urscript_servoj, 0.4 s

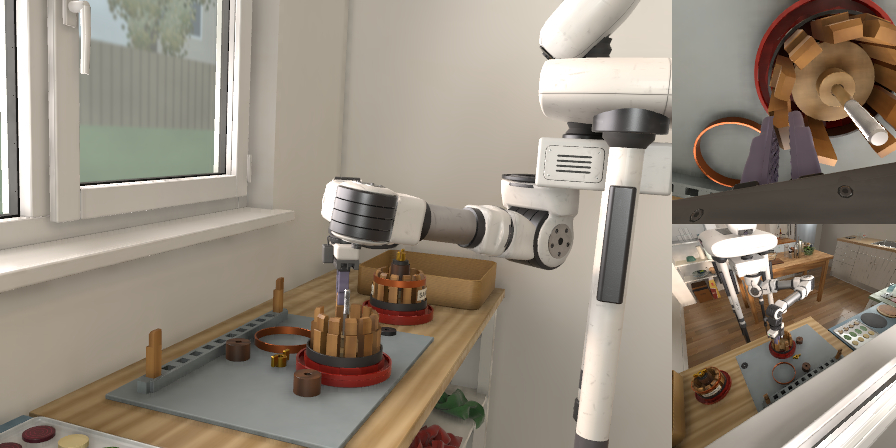R joints -55 97 86 126 82 88 79, 624 -55 147, 0 0 -100, -50 87 0, 11. Torso joints 667. Base. Camera 147 1206 494, 36 -92 -14, -93 -37 5
servoj([-0.9672, 1.6978, 1.5097, 2.1989, 1.4305, 1.5423, 1.3875])
rq_move(230)
set_torso([0.667])
set_base([0.000, 0.000, 0.0000])

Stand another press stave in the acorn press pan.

servoj([-0.9654, 1.6717, 1.5634, 2.2066, 1.4841, 1.5126, 1.3858])
rq_move(255)
